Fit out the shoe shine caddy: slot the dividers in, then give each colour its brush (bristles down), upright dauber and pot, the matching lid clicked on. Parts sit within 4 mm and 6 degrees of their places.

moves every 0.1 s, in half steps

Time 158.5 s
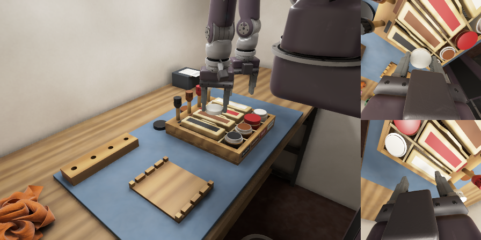C530 R554590455500600500401500486071e556463451 L528587416499600499599501485054e531462398

R481494599502498501500 L600492547501484498500
R483498593502508501500 L601494545501484496500
R487502572502500501500 L603494546501484496500
R493504548502488501500 L602494548501484498500
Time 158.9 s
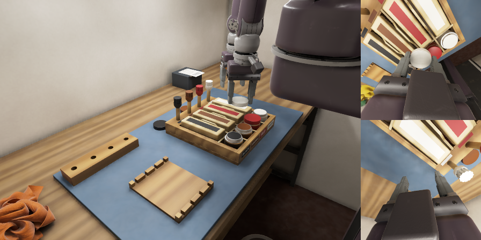C530 R551591473500600499401500485071e562465460 L550586426499600499600501497054e548463402

R496504526502486501500 L601494545501484498500
R499504510502488501500 L598500542501484498500
R499504502502490501500 L572526532503484499500
R499504497501492498500 L543550518503486499500
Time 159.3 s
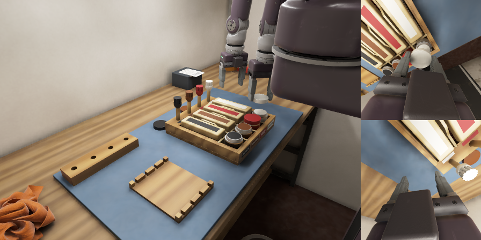C530 R551592476500600500403500476071e562467462 L568589434499600499600501509054e562468404

L519544506501488498500
L506526500501490498500
L501510498
hold
